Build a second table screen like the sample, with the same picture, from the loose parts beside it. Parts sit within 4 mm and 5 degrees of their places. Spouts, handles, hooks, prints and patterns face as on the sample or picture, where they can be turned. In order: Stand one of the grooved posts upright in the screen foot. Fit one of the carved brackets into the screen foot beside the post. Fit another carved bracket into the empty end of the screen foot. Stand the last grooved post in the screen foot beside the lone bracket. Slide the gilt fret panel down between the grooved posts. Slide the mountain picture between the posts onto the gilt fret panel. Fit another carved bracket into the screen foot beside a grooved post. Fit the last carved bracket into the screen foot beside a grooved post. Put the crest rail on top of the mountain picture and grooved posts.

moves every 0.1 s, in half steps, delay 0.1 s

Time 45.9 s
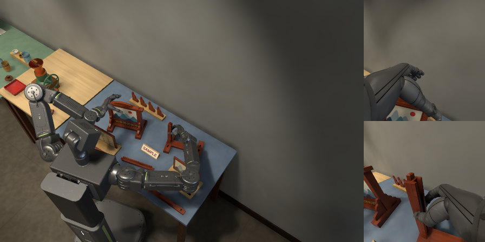C554 R495897510429568521528500596019t519524604i518556605m509555605r492536547l482535543e520853406 L424833510583547530519527406081t513510603i518411604m503411605r489410602l476412586e325800498

R495500498
R495500498
R495502498498500501500
hold
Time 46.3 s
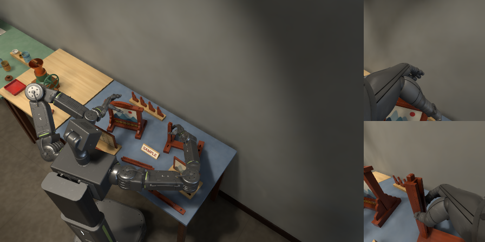C554 R494897510429568520528501596019t517524604i517556605m508555605r492536547l482535543e520853405 L424833510583547530519526406081t513510603i518411604m503411605r489410602l476412586e324800498

hold
R497502497
hold
R497504497500498500500
R497510497502494499500e498516501
R497512497502492499500e497530503
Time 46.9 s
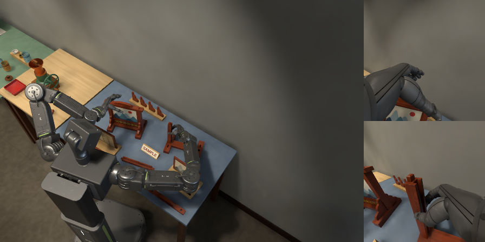C554 R494897510429568520527500596019t517524604i517556605m508555605r492536547l482535543e520854405 L424833510583547530519526406081t513510603i518411604m503411605r489410602l476412586e324800498

R497516497502492499500e496540500
R499516498e496536500
R499514498e496526502
R497510499
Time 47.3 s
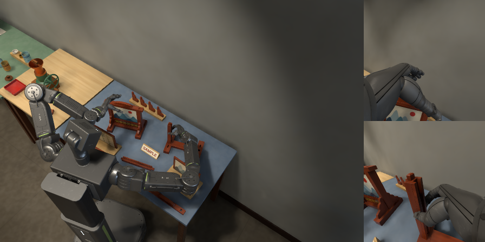C554 R495897509429568519523498597019t519524604i517556605m508555605r492536547l482535543e520859405 L424833510583547530519527406081t513510603i518411604m503411605r489410602l476412586e324800498

R497504499
R496502500
hold
hold
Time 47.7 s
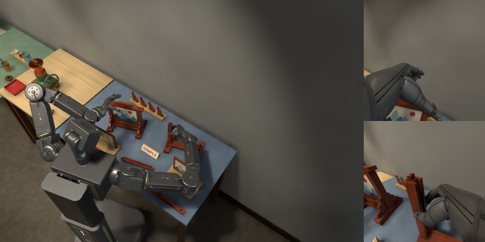C554 R495897509429568518523498597019t518524604i517556605m508555605r492536547l482535543e519859405 L424833510583547530519526406081t513510603i518411604m503411605r489410602l476412586e325800498

hold
R495506498502496499500e496522502
R497512497502494499500e492542497
R498514496502492499500e489552500
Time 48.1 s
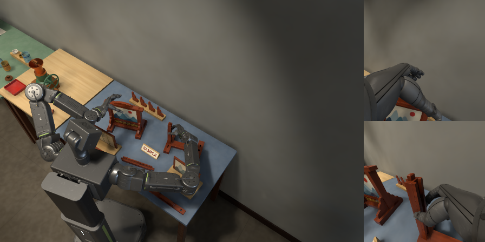C554 R494897509429568518522497598019t518524604i517556605m508555605r492536547l482535543e519861405 L424833510583547530519526406081t513510603i518411604m503411605r489410602l476412586e324800498

R499516494502494499500e488550498
Re491536499
R498512496
R497508499
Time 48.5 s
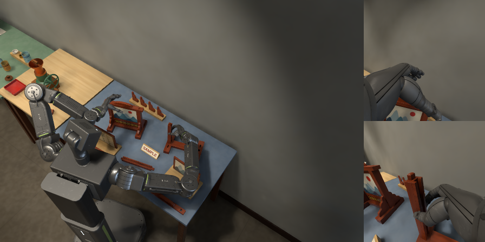C554 R495897509428568517519495598019t519524604i517556605m508555605r492536547l482535543e518867404 L424833510583547530519526406081t513510603i518411604m503411605r489410602l476412586e325800498

R497502499
hold
hold
hold
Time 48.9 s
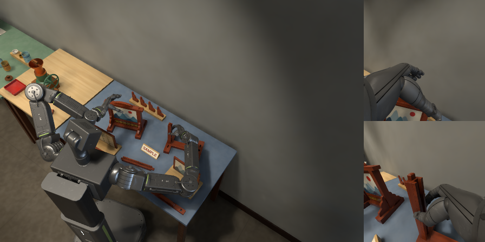C554 R495897509428568517519496598019t519524604i517556605m508555605r492536547l482535543e518867404 L424833510583547530519526406081t513510603i518411604m503411605r489410602l476412586e324800498

hold
R497502499t500536481i500480493m496482492
Rt499517495i501492498m498492498
R497500499t500499500i501500500m501500500
Ri500501500m502501500
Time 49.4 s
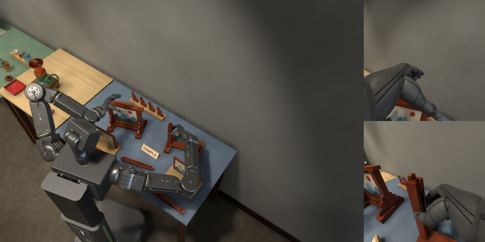C554 R495897509428568517519496598021t519523605i518557605m506556605r492536547l482535543e518867404 L424833510583547530519526406081t513510603i518411604m503411605r489410602l476412586e325800498

Rt500499500i499501500m502502500
R497496497t500499500i499502500m501502500
R501494497t499496500i499504500m501504500
R507488497t496494500i501504500m500504500r500500503l500499501
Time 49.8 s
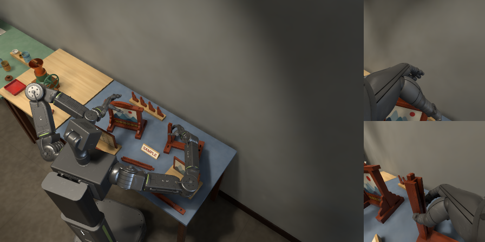C554 R495897509428568516519496598026t519520605i517559605m507558605r492536547l482535543e518867404 L424833510583547530519526406081t513510603i518411604m503411605r489410602l476412586e324800498

R519480498t495496500i501502500m499503500r500498505l501498504
R528468504501502497500t495499500i501500500m499501500r500499503l500499503
R533454516503508492500t497501500i501500500m499500500r500498504l500500504
R532442534505512485500i501500500m499500500r500499504l500499503
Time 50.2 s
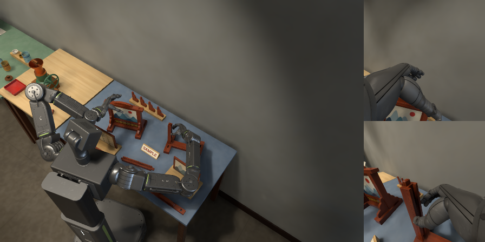C554 R499893510429569518520496598032t514517605i519561605m506561605r492535551l482534546e518866405 L424833510583547530519526406081t513510603i518411604m503411605r489410602l476412586e324800498

R521440559502518480500t499501500i501500500l501499503
R504444581500520474500l501499502
R482462597493522468500
R465478608488522466500l500500501
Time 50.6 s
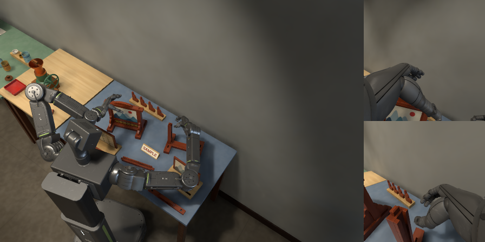C554 R502885520439576524528493596031t513517605i519561605m506561605r492534555l482533549e518865411 L424833510583547530519527406081t513510603i518411604m503411605r489410602l476412586e324800498

R452496612481522465500
R442508614478522464500
R432522611475522463500
R426532607477522462500
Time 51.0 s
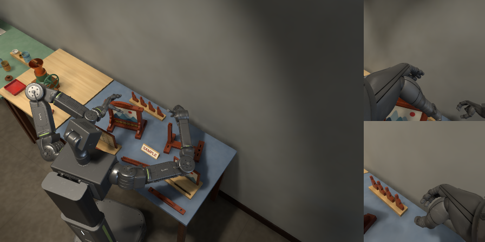C554 R495886541460590519540498592031t513517605i520561605m506561605r492534555l482533550e512864437 L424833510583547530519526406081t513510603i518411604m503411605r489410602l476412586e325800498

R419544600478522464500
R414552593481520465500
R416560583481518467500
R422566572485516469500
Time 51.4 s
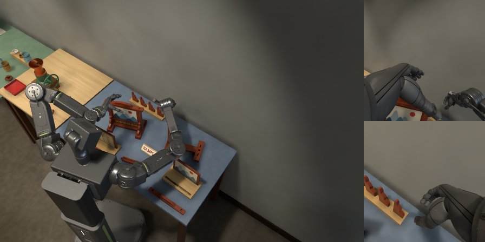C554 R482894557480598510550501587031t513517605i520561605m506561605r492534555l482533550e497862459 L424833510583547530519526406081t513510603i518411604m503411605r489410602l476412586e325800498

R437564555489514474500
R453558537492510482500
R472544521
R486532508
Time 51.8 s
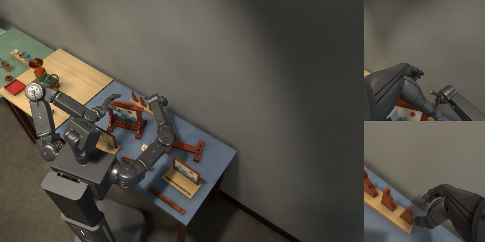C554 R474904565492600505556500583031t513517605i520561605m506561605r492534555l482533550e484863469 L424833510583547530519526406081t513510603i518411604m503411605r489410602l476412586e325800498

R496518500
hold
hold
hold
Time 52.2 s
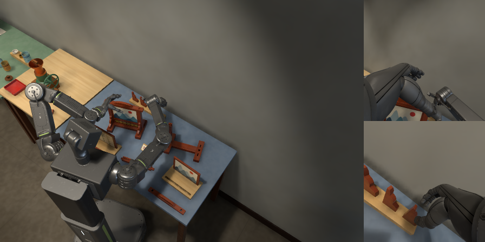C554 R474907566493600505556500583031t513517605i520561605m506561605r492534555l482533550e483864470 L424833510583547530519526406081t513510603i518411604m503411605r489410602l476412586e324800498

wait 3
R501498497
hold
hold
R501504497
R500514496
R498526496
R499538498
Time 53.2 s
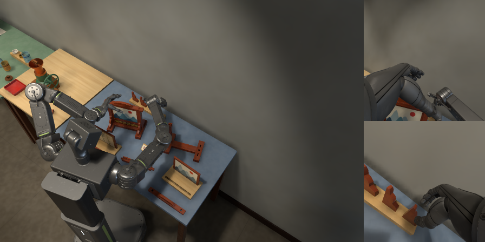C554 R474908566493600505556500583031t513517605i520561605m506561605r492534555l482533550e482865469 L424833510583547530519526406081t513510603i518411604m503411605r489410602l476412586e324800498

R499544498
R499548498
R498544496
R498538496
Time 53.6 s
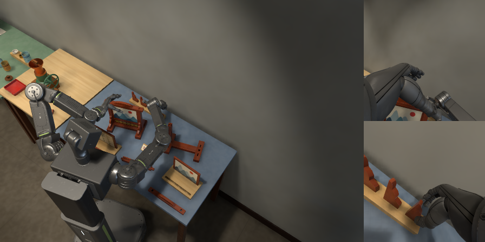C554 R474916566493600505556500583031t513517605i520561605m506561605r492534555l482533550e481868469 L424833510583547530519526406081t513510603i518411604m503411605r489410602l476412586e324800498

R499528498
R499518498
R499510498
hold
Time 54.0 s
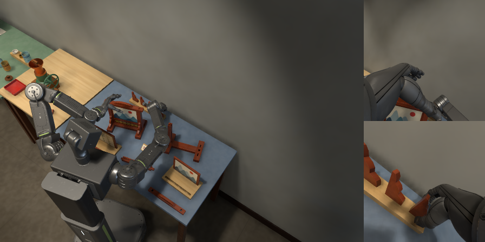C554 R474921566493600505556500583031t513517605i520561605m506561605r492534555l482533550e480869469 L424833510583547530519526406081t513510603i518411604m503411605r489410602l476412586e324800498

hold
hold
Rt500503500i500497500m500497500
Rt500505500i500495500m500495500
Rt500505500i500495500m500495500
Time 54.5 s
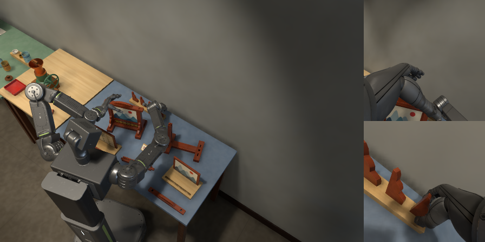C554 R474921566493600505556500583027t513520605i520559605m506559605r492534555l482533550e480870469 L424833510583547530519526406081t513510603i518411604m503411605r489410602l476412586e324800498

Rt500505500i500495500m500495500
Rt500505500i500495500m500495500
Rt500504500i500495500m500495500
Rt500505500i500494500m500495500
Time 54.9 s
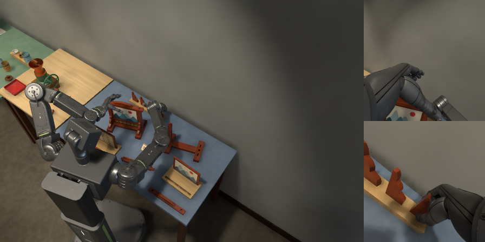C554 R474921566493600505556500583015t513525605i520553606m506553605r492534555l482533550e480870469 L424833510583547530519526406081t513510603i518411604m503411605r489410602l476412586e324800498

Rt500505500i500494500m500495500
Rt500505500i500494500m500495500
Rt500502499i500498499m500499499
Rt500509497i499496498m499497498l500500499
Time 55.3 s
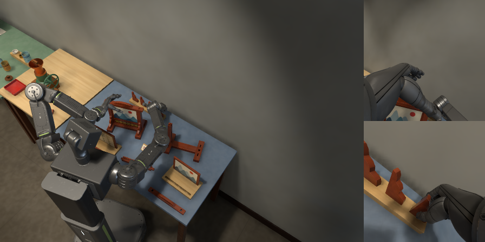C554 R474921566493600505556500583009t513527605i520549606m506549606r492534555l482533550e480870469 L424833510583547530519526406081t513510603i518411604m503411605r489410602l476412586e324800498

Rt501517494i499493497m499494497r500500498l500500498
Rt502521492i498490496m499491496l501500498
R498492496r500500497l501500498
R498484496i498489496m499490495l501501498
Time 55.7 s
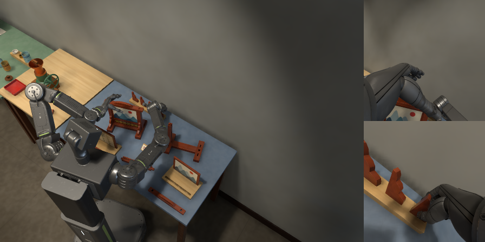C554 R474921566493600505556500583007t512529604i520549605m505549605r492534553l483533548e480870469 L424833510583547530519526405081t513510603i518411604m503411605r489410602l476412586e324800498

R499466498r500500498
R501452497r500500498l500500498
R501448497
R498454496m500491496r500500498l500500498
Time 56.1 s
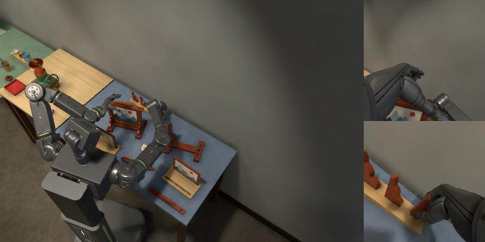C554 R474914566493600505556500583007t512529604i520548605m504549605r492534551l483533546e481867469 L424833510583547530519526406081t513510603i518411604m503411605r489410602l476412586e324800498

R498470496
Rr500500498l500501498
hold
hold
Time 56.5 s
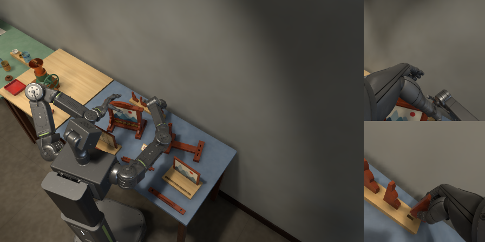C554 R474911566493600505556500583007t512529604i520548605m505549605r492534548l482534543e482865469 L424833510583547530519526406081t513510603i518411604m503411605r489410602l476412586e324800498

Rt503519492r499501499l500501499
hold
R499490498
R499478498
R498462496498502501500r500501499
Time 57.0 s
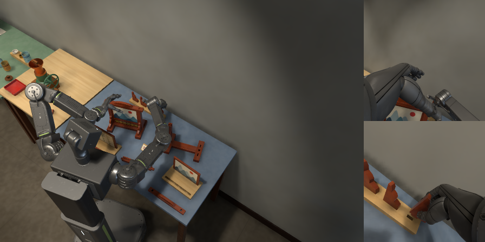C554 R474910566493600505556500583007t513529604i520548605m505549605r491535548l482535543e482865470 L424833510583547530519526406081t513510603i518411604m503411605r489410602l476412586e324800498

R495448493495504504500
R493442488491508508500
R486438482484512513500
R482444477480518519500e487454514
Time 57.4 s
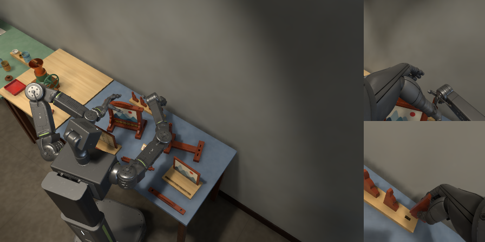C554 R472901564489599501559506581007t513529604i520548605m505549605r491535547l482535543e482860471 L424833510583547530519526406081t513510603i518411604m503411605r489410602l476412586e324800498

R478450474476522525500e481452517
R474452474477526527500e479448518
R473450477478528531500e480440515
R472444481483530531500e479430513 Le501504502
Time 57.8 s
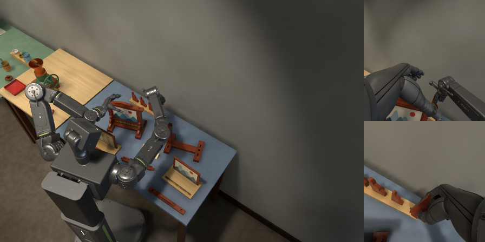C554 R468893560473596491567526569007t513529604i520548605m505549605r491535547l482535543e480851473 L424833510583547530519526406081t513510603i518411604m503411605r489410602l476412586e325800498

R474436485487532531500e482426510
R476432490491536530500e479428507
R477432492493538529500e478434505
R478434494494540527500e476440504
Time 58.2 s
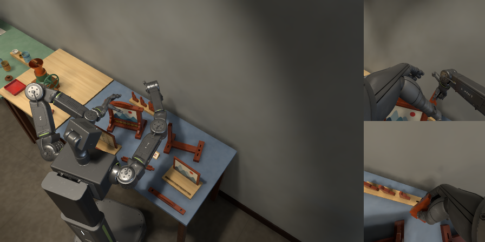C554 R463882559455589492573542553007t513529604i520548605m505549605r491535547l482535543e478839474 L424833510583547530519526406081t513510603i518411604m503411605r489410602l476412586e324800498

R481438495496540526500e479448502
R482444494496542521500t503519493i497488495r500501500e483456496
R489452494497544519500e488462497
R491462493496544517500e490468496
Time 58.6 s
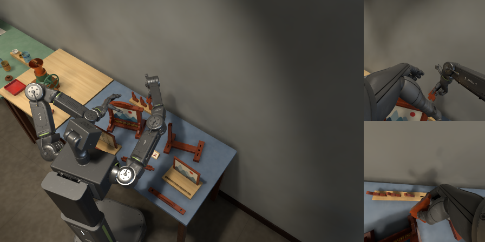C554 R460873559442582503578553533007t513529604i519548605m505549605r492536547l482535543e476830473 L424833510583547530519526406081t513510603i518411604m503411605r489410602l476412586e324800498

R492468492495544515500e491474495
R493476490493544514500e491478495
R497484488492546512500e492480497
R501492487492546512500e496482495
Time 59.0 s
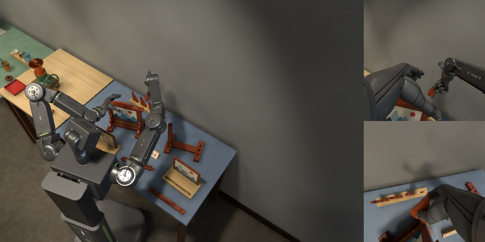C554 R458868558438577517579561510007t513529604i519548605m505548605r492536547l482535543e475825472 L424833510583547530519526406081t513510603i518411604m503411605r489410602l476412586e324800498

R503498486493546509500
R505504487492546508500
R507508486492546506500e497486497
R510512487492546506500e497488497
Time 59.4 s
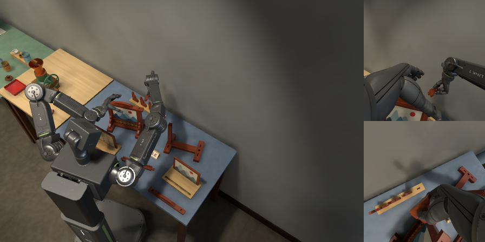C554 R459868557440575529576565489007t513529604i519548605m505548605r492536547l482535543e476823471 L424833510583547530519526406081t513510603i518411604m503411605r489410602l476412586e324800497

R511514489492546508500e497494499
R511520491495548509500
R512522493497548508500
R513522495499548507500
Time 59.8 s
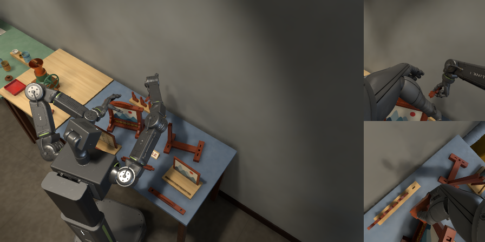C554 R461872556448573543565567464007t513529604i519548605m505548605r492536547l482535543e476822470 L424833510583547530519526405081t513510603i518411604m503411605r489410602l476412586e324800498

R513524495499546507500
R514526492499546507500
R516528491499546509500
R515530489499548509500
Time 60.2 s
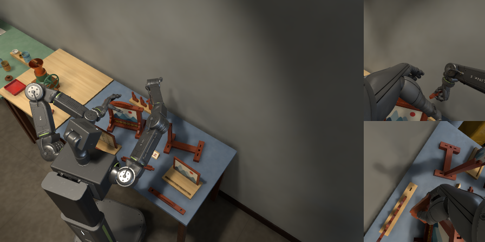C554 R464876556458572556550570448007t513529604i519548605m505548605r492536547l482535543e479822469 L424833510583547530519526406081t513510603i518411604m503411605r489410602l476412586e324800498

R517530489498548510500
R517530489496548510500
R518530486496546510500
R518532486496546510500
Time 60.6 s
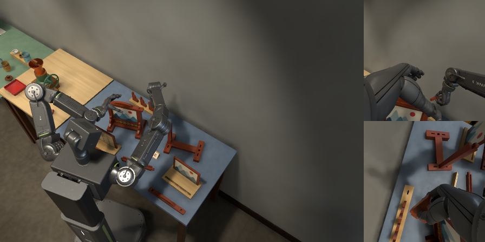C554 R467881555471570565529571436007t513529604i519548605m505548605r492536547l482535543e481824468 L424833510583547530519526406081t513510603i518411604m503411605r489410602l476412586e324800498

R519532483496546510500
R518532481494546511500
R520530481494546511500
R519530479493546514500t502519492
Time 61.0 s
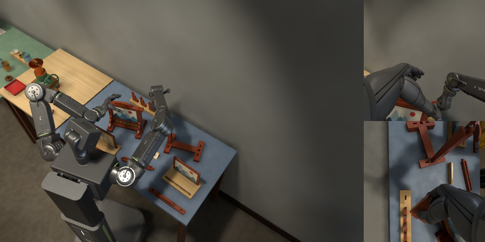C554 R471887553485571569506570429007t513529604i519548605m505548605r492536547l482535543e484825467 L424833510583547530519526406081t513510603i518411604m503411605r489410602l476412586e324800498

R519530479493546514500
R519528479492546512500
R520528476490546513500
R520526474490544513500
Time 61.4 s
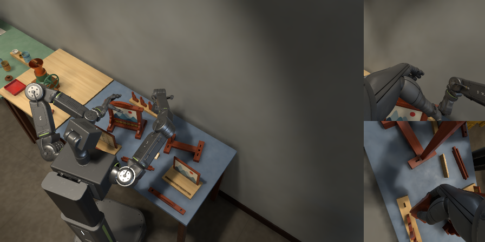C554 R475892549498573568481566428007t512529604i519548605m505549605r492536547l482535543e486827466 L424833510583547530519526406081t513510603i518411604m503411605r489410602l476412586e324800498

R520526474490544513500
R520526474490544513500
R520526474488544514500
R520524474487544514500e518526492
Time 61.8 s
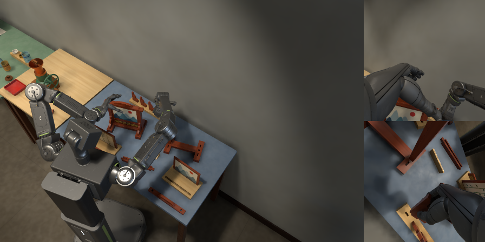C554 R479897545509577563457560432007t512529604i519548605m505549605r492536547l482535543e489829464 L424833510583547530519526406081t513510603i518411604m503411605r489410602l476412586e324800498

R519522472487544514500
R519520472487544514500
R519520472487544514500
R519520472485544515500
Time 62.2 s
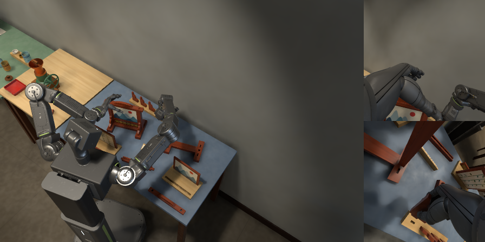C554 R482901541517583553436550442007t512529604i519548605m505549605r492536547l482535543e493832462 L424833510583547530519526406081t513510603i518411604m503411605r489410602l476412586e324800498

R519518472485544515500
R519516472485542515500
R518514471485542515500
R516514471485542515500
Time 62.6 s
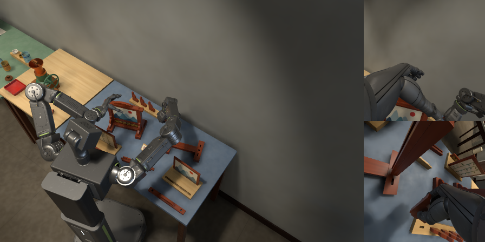C554 R486905536521589540419539457007t512529604i519548605m505549605r492536547l482535543e495834460 L424833510583547530519526405081t513510603i518411604m503411605r489410602l476412586e324800498

R516512471483542516500
R516510471483542516500
R516508471481542517500
R516508471481542517500t501519493
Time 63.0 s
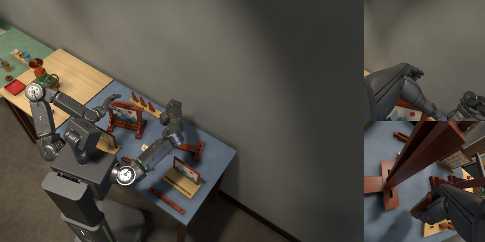C554 R489907531521595525407527475007t512529604i519548605m505549605r492536547l482535543e498836458 L424833510583547530519526406081t513510603i518411604m503411605r489410602l476412586e324800498

R517508473481540517500
R517508473481540517500
R517506473482540519500
R515502474482540519500
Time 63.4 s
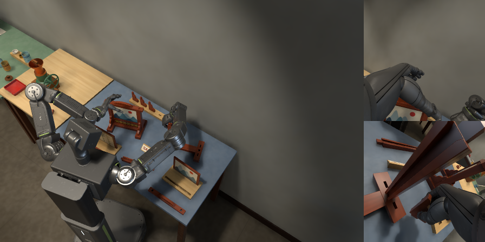C554 R492909526515598510401515496007t512529604i519548605m505549605r492536547l482535543e501838456 L424833510583547530519526406081t513510603i518411604m503411605r489410602l476412586e324800498

R515500474480540519500
R515500474479538518500
R515502474479536518500
R511508476483532516500
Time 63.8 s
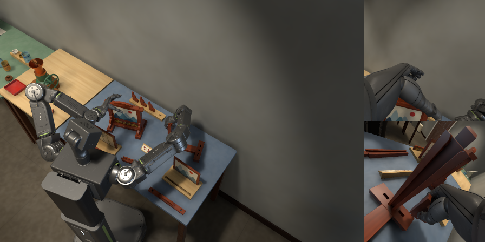C554 R494909521505600496402505518007t511529604i519548605m505549605r492536547l482535543e503840453 L424833510583547530519526406081t513510603i518411604m503411605r489410602l476412586e324800498

R508512479487528514500
R505518481491520510500
R502522484493512505500
R499522487496506502500
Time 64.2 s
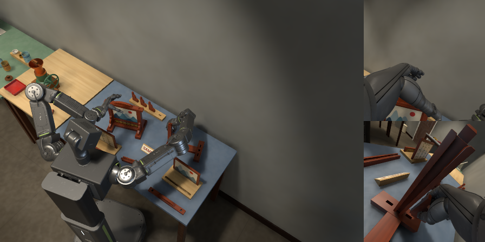C554 R495912518497599490405500530007t511529604i519548605m505549605r492536547l482535543e505843451 L424833510583547530519526406081t513510603i518411604m503411605r489410602l476412586e324800498

R499518492
R498512494
Rt503519493m500491496
hold
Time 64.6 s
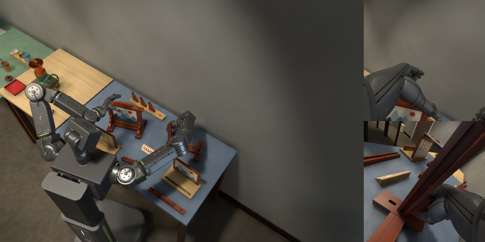C554 R495915517496599489405500531007t512529604i519548605m505549605r492536547l482535543e505844451 L424833510583547530519526406081t513510603i518411604m503411605r489410602l476412586e324800498

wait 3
R497498499
hold
hold
R497498497503502501500
R496502495
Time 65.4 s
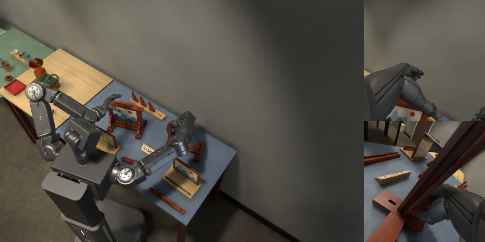C554 R495915517496599489405500532007t512529604i519548605m505548605r492536547l482535543e506844451 L424833510583547530519526406081t513510603i518411604m503411605r489410602l476412586e324800498

R496504495
R497508497
R497510499
R497512499
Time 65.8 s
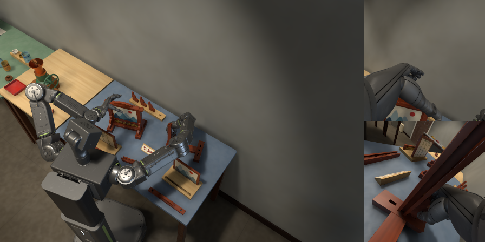C554 R495917517496599490405499532007t512529604i519548605m505548605r492536547l482535543e506845450 L424833510583547530519526406081t513510603i518411604m503411605r489410602l476412586e324800498

hold
hold
R499506498
hold
hold
